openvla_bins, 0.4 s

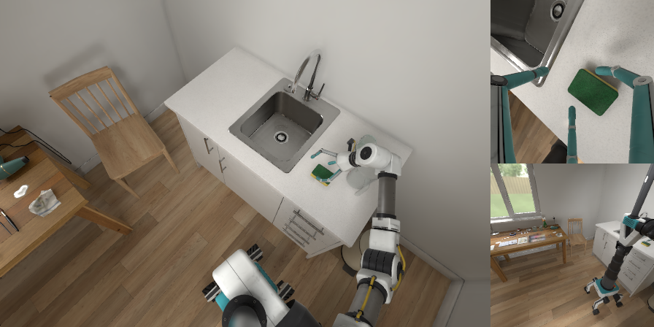R 345 11 1096, -34 13 93, 67 73 14, 96, tips 0 -55 200, 47 27 200, -48 27 200. Base. Camera 1966, 0 -45 -89

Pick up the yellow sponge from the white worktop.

133 144 146 126 127 128 140 128 128 128 128 128 128 128 128 128 128 128 128
